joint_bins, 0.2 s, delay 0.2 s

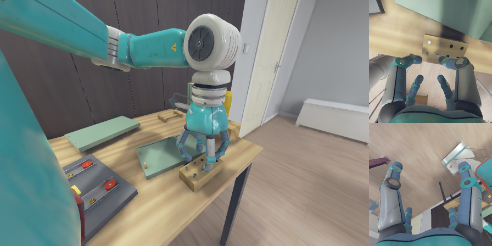R joints 9 147 4 84 -33 104 92, 307 -456 529, 0 0 -100, 0 100 0, 126, tips 0 -73 123, 72 0 123, 0 72 123, -72 0 123. L joints 59 55 -66 130 -106 91 136, 328 198 100, -1 1 -100, 62 78 0, 47, tips 0 30 123, 31 0 123, 0 -31 123, -30 0 123. Torso joints 447. Base. Head 46 26. Camera 142 66 291, 63 65 -43, 72 -70 0

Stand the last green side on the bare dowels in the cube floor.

128 128 128 128 128 128 128 255 128 128 128 128 128 128 128 128 128 128 128 128 128 128 128 128 128 128 128 96 128 128 128 128 128 128 128 128 128 128 128 128 128 92 128 128 128 128
